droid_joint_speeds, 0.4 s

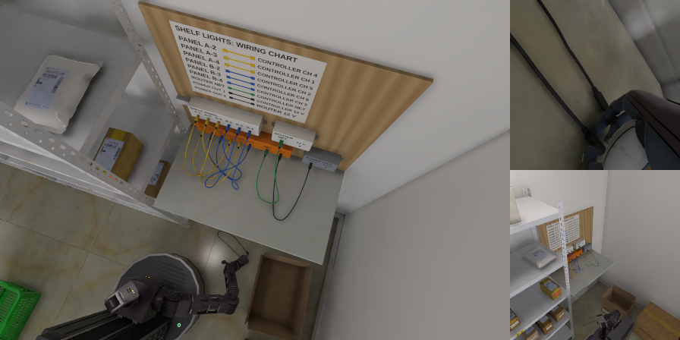R joints 21 62 -76 86 -2 -47 93, 365 -413 1, -9 -24 -97, 93 -36 0, 7, tips 14 25 90, 15 54 91, 6 36 62, -9 34 55, -18 33 50. Torso joints 25. Base. Camera 370 -474 1977, 31 10 -94, 32 -95 1

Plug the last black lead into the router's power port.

[-0.01, -0.02, 0.00, -0.04, -0.01, 0.02, 0.01, 0.91, 0.000, 0.006, 0.000, -0.002, -0.004, 0.002, 0.000, 0.000, 0.000, 0.000, 0.000, 0.000, 0.000, 0.000, 0.000, 0.000, 0.000, 0.000, 0.000]
